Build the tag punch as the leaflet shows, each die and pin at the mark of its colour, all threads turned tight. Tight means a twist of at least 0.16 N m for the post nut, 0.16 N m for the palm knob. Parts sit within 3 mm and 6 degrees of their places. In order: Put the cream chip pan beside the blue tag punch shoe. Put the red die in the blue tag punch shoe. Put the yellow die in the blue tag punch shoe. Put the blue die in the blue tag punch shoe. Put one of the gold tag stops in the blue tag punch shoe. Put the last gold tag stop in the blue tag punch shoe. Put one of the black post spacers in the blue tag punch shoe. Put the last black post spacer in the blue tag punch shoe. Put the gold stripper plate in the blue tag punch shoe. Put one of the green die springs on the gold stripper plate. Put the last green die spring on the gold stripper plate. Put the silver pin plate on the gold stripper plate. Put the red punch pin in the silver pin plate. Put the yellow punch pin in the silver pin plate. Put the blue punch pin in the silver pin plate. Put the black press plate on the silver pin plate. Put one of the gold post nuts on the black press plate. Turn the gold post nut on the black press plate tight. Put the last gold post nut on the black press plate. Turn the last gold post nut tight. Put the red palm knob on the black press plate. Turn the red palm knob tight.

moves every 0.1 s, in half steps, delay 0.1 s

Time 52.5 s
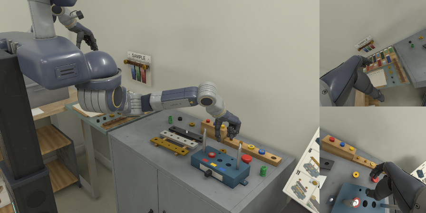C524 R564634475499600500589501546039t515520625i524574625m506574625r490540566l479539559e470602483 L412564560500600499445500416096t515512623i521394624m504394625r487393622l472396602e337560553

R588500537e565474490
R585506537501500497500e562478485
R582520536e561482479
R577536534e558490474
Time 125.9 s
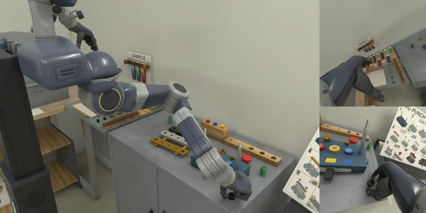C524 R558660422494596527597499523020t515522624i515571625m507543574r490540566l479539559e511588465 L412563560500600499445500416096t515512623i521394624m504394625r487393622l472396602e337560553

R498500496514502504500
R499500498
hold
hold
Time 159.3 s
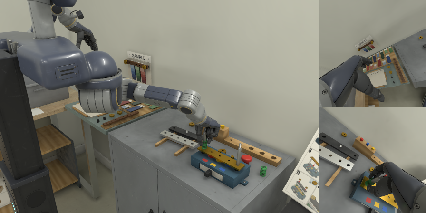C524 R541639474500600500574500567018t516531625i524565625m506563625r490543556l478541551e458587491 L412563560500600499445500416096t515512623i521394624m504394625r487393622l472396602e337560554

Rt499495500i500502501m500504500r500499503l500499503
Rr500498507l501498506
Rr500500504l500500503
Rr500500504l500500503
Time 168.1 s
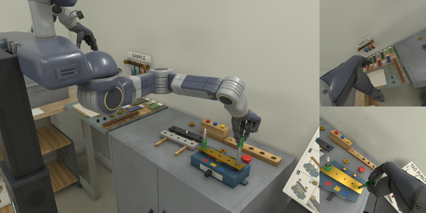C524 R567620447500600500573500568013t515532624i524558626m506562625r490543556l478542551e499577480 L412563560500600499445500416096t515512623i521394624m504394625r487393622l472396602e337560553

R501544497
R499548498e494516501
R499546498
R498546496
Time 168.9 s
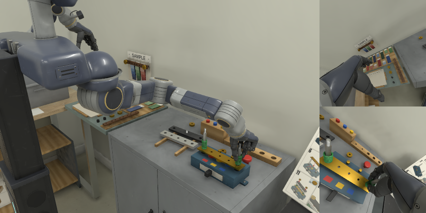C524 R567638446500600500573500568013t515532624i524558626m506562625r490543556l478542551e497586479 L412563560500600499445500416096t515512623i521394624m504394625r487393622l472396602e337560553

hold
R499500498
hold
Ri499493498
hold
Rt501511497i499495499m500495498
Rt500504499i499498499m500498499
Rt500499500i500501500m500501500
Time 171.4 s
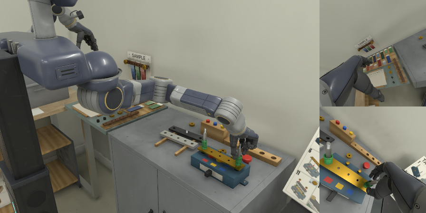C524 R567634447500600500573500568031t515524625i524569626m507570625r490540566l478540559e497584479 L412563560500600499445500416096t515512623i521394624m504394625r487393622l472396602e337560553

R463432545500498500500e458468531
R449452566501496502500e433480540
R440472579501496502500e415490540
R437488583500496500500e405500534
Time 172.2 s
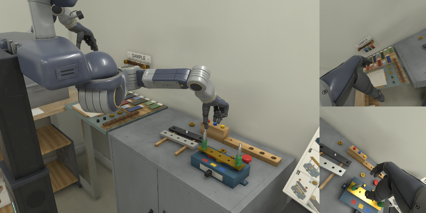C524 R547618473500600500571500571051t515514625i524580625m507580625r490540566l479539560e465578492 L412564560500600499445499416096t515512623i521394624m504394625r487393622l472396602e337560553

R437500581500496500500e407502495
R438500580500496500500e409504490
R439506582501496502500e419508484
R438516580501496502500e425514478
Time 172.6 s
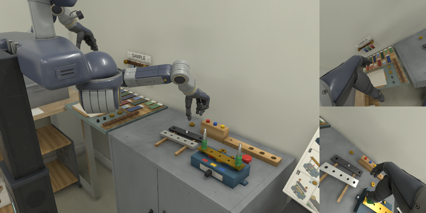C524 R533618492500600500569500573051t515514625i524580625m507580625r490540566l479539560e443578492 L412564560500600499445499416096t515512623i521394624m504394625r487393622l472396602e337560554

R444538570500496500500e432524475
R454560558e448532473
R471582536502498499500e469544476
R489596513e489550479
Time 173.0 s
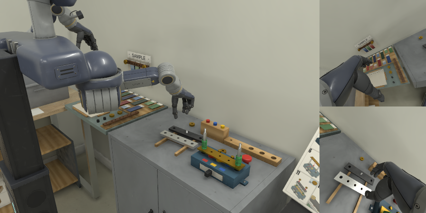C524 R519626511500600499567501574051t515514625i524580625m507580625r490540566l479539560e429583486 L412564560500600499445500416096t515512623i521394624m504394625r487393622l472396602e337560554

R498590501e497546481
R501576497e501540484
R500556496
R498536496500500500500
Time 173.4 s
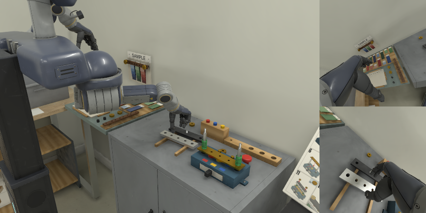C524 R518646513500600500566500575051t515514625i524580625m507580625r490540566l479539560e427594482 L412563560500600499445500416096t515512623i521394624m504394625r487393622l472396602e338559554

R499516498
hold
hold
hold
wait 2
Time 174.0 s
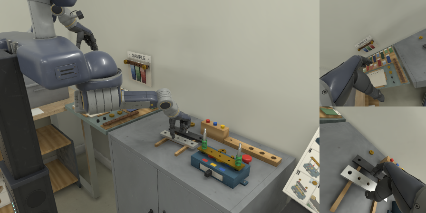C524 R518651513500600500566500575051t515514625i524580625m507580625r490540566l479539560e427596481 L412563560500600499445500416096t515512623i521394624m504394625r487393622l472396602e337560554

hold
R498508496
R500518496
R501524497
R501524497502498499500
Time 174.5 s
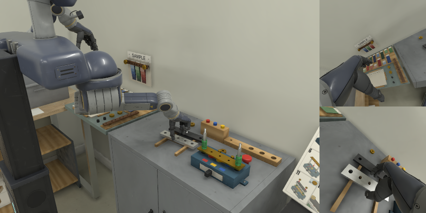C524 R518654513500600500566501575051t515514625i524580625m507580625r490540566l479539560e427598480 L412563560500600499445500416096t515512623i521394624m504394625r487393622l472396602e337560554

R501518497
R499510498500500500500
hold
hold
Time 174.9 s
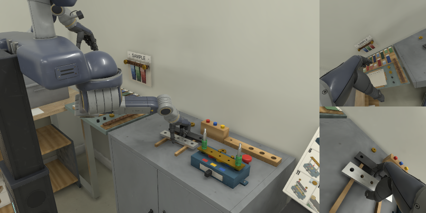C524 R518657513500600500566500575051t515514625i524580625m507580625r490540566l479539560e428600479 L412563560500600499445500416096t515512623i521394624m504394625r487393622l472396602e338560554

Rt500505500i500496500m500496500
Rt500506500i500495500m500495500
Rt500506500m500495500
Rt500505500i500496500m500495500
Rt500504500i500496500m500495500
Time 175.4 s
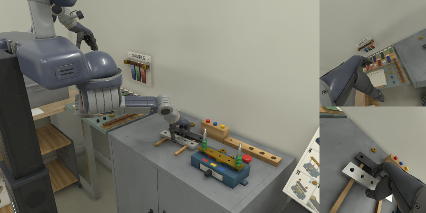C524 R518657513500600500566500575043t515518625i524576625m507576625r490540566l479539560e427600479 L412563560500600499445500416096t515512623i521394624m504394625r487393622l472396602e337560554

Rt500505500i500496500m500495500
Rt500499500i500499501m499500500
R500500496t501513497i499495499m499494498r500500499l500501499
Rt502526492i499489497m499488495r500500497l500500497
Rt503536487i498483496m500483494l501500497
Ri498483496m500483494r500500497l501500497
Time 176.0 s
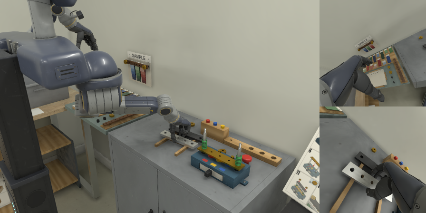C524 R518657513500600500566500575035t515522624i524573625m506572625r490540565l479539559e427600479 L412563560500600499445500416096t515512623i521394624m504394625r487393622l472396602e337560554

Ri498482496m500482494r500500497l501501497
hold
Rr500500497l500500498
Rr500500497l500500498
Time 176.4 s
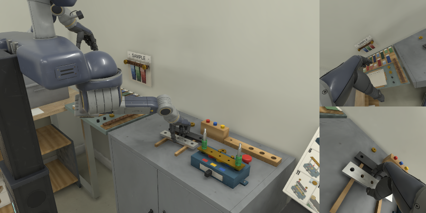C524 R518657513500600500566500575034t515523624i524572625m507572625r490540561l479540555e427600479 L412563560500600499445500416096t515512623i521394624m504394625r487393622l472396602e337560554

R499496498
R499486498r500501498l500501498
R501468497e501480511
R501446497e499468516
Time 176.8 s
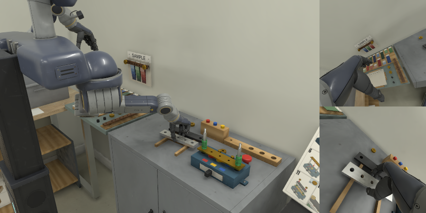C524 R518655513500600500566500575034t515523624i524572625m507572625r490541558l479540553e427600479 L412564560500600499445499416096t515512623i521394624m504394625r487393622l472396602e338560554

R501426497r499501499l500501499e498462517
R498408496e501454520
R501398493e505448522
R514400479500502500500r500501499e515448524
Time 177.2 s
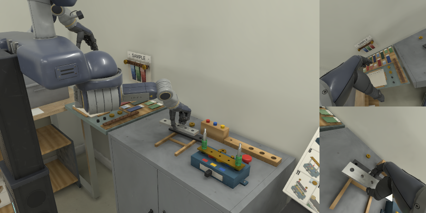C524 R518641513500600500566500575034t515523624i524572625m507572625r490541557l478541552e427591483 L412564560500600499445500416096t515512623i521394624m504394625r487393622l472396602e337560554

R527408461500504500500e529454525
R542432437500504500500e548464527
R553456420500504500500e563478525
R558474413501504502500e580484523
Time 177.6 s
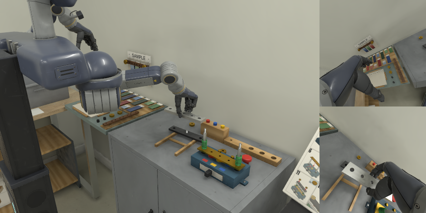C524 R525621503500600500568500573034t515523624i524572625m507572625r490542556l478541551e433582488 L412564560500600499445500416096t515512623i521394624m504394625r487393622l472396602e338560554

R560486412500504500500e585488519
R561492409500506500500e591492513
R559494410500506500500e596494506
R559494410500504500500e599494500
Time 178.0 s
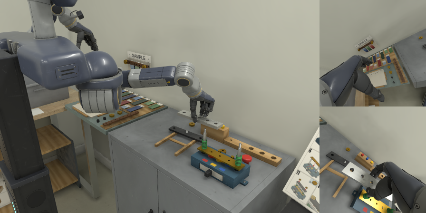C524 R537618486500600500570500571034t515523624i524572625m507572625r490542556l478541551e452579493 L412563560500600499445500416096t515512623i521394624m504394625r487393622l472396602e337560554

R560496412500504500500e604494491
R553498420500504500500e592496485
R541502433500504500500e571494485
R529508453
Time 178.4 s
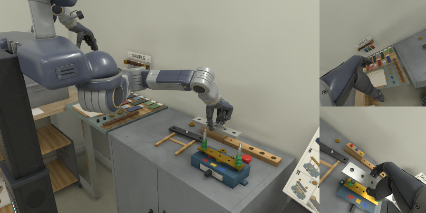C524 R551618465500600500573500569034t515523624i524572625m507572625r490542556l478541551e474578491 L412563560500600499445500416096t515512623i521394624m504394625r487393622l472396602e337560553

R516510471
R507506487499502498500
R502500495
R499498498500500500500
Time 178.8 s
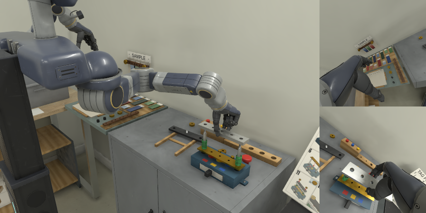C524 R554620460500600500574500568034t515523624i524572625m507572625r490542556l478541551e481578489 L412563560500600499445500416096t515512623i521394624m504394625r487393622l472396602e337560553

hold
hold
R498498496
hold
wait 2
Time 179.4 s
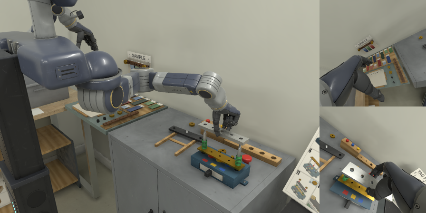C524 R554620460500600500574500568034t515523624i524572625m507572625r490542556l478541551e481578489 L412563560500600499445500416096t515512623i521394624m504394625r487393622l472396602e337560553

R499502498500502500500
R499508498502504499500
R498514496t504534488i498482495r500501499
R500520496
R501522497
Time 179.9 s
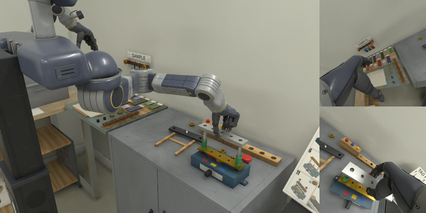C524 R554622460500600500575500566034t515523624i524572625m507572625r490542556l478541551e480579489 L412563560500600499445500416096t515512623i521394624m504394625r487393622l472396602e337560553

R499524498
R499534498e495514498
R498544496e495516498
R498534496
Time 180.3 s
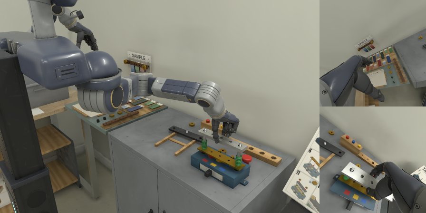C524 R554628461500600500575500567034t515523624i524572625m507572625r490543556l478541551e479583488 L412563560500600499445500416096t515512623i521394624m504394625r487393622l472396602e337560553

R501518497
R501508497
R498502496
hold
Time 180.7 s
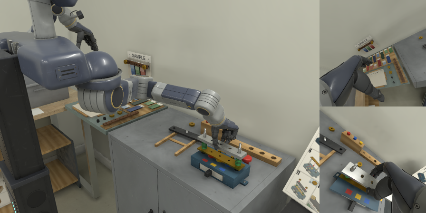C524 R554634460500600500575500567034t515523624i524572625m507572625r490543556l478541551e479585488 L412563560500600499445500416096t515512623i521394624m504394625r487393622l472396602e337560553

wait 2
R501500497t502518496i499491498m499491498
Rt500501500i500499500m500499500
Rt500499500i500502500m500501500
Rt500498500i500503500m500503500
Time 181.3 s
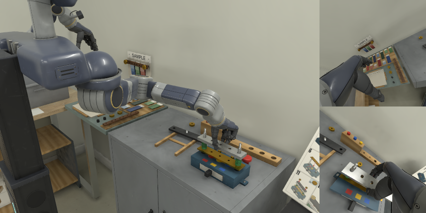C524 R554634460500600500575499567036t515521625i524573626m507573626r490543556l478541551e479585488 L412563560500600499445500416096t515512623i521394624m504394625r487393622l472396602e337560553

Rt500497500i500504500m500504500
Rt500493500i500506500m500507500r500499502l500499502
Ri500503500m500504500r500497503l500499504
Rt500497500m500501500r500498506l500499503
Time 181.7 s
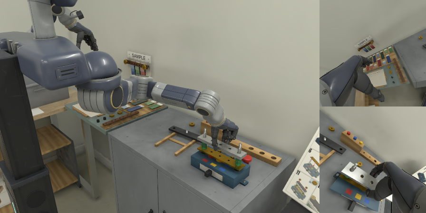C524 R554634460500600500575500566047t515517625i524578626m507579626r490542557l478541552e479585488 L412563560500600499445500416096t515512623i521394624m504394625r487393622l472396602e337560553

Ri499499500r500499504l501499505
hold
Rt500501500m499499500r500500502l501499504
Rr500500502l500500502
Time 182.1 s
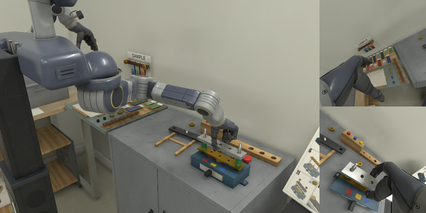C524 R554634460500600500575500567048t515515625i524578626m507578626r490541562l479539558e479585488 L412563560500600499445500416096t515512623i521394624m504394625r487393622l472396602e337560553

Rr500500502
Rr500500502l500500501
Rr500500502
R499486498r500500502
R499464498
R499452516t500505500i500495500m500494500
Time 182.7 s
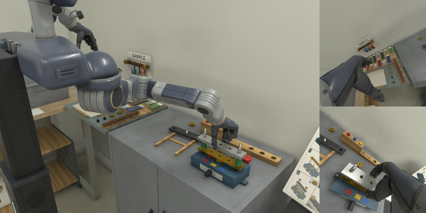C524 R554633461500600500575499567047t515515625i523578626m506578626r490540565l479539559e479585488 L412563560500600499445500416096t515512623i521394624m504394625r487393622l472396602e337560553

R498450548e473470514
R500460577t500505500i500495500m500494500e457474516
R500476595t500505500i500495500m500496500e453482514
R500490602500498500500t500501500i500499500m500499500
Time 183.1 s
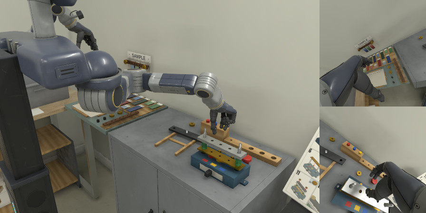C524 R554622474500600500575500567037t515520625i523572626m506572626r490540566l479539560e473579491 L412563560500600499445500416096t515512623i521394624m504394625r487393622l472396602e337560553

R501496604t500510498i500495499m500495498r500500499l500500499
R501498601t500502500i500499500m500499500r500500501l501500500
R500500599t500510498i500495499m500495499r500500499l500500499e472496503
R500500602t500498501i500501501m500501501r500500501l500500501e483492502
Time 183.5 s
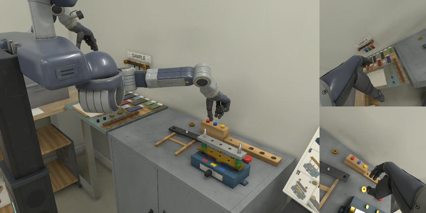C524 R554622497500600500574500567027t515526624i523569625m506568625r490540566l479539559e464579492 L412563560500600499445500416096t515512623i521394624m504394625r487393622l472396602e337560554

R501502604i500501500e489498501
R500510599t500495501e496502500
R499524598
R500538581500498500500
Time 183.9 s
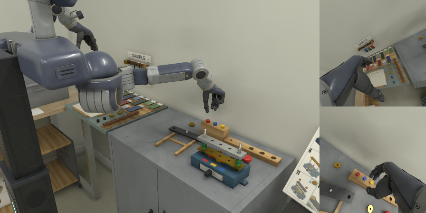C524 R554624521500600500574500567029t515525625i523569625m506569625r490540566l478539560e461578493 L412563560500600499445500416096t515512623i521394624m504394625r487393622l472396602e337560553

R501552554
R501552527
R500542509
R500526500
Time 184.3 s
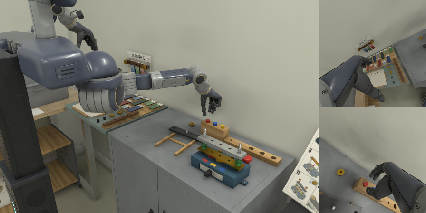C524 R555633532499600499573501568030t515524625i523569625m506569625r490540566l478539560e463583492 L412564560500600499445500416096t515512623i521394624m504394625r487393622l472396602e337560553

hold
hold
hold
hold
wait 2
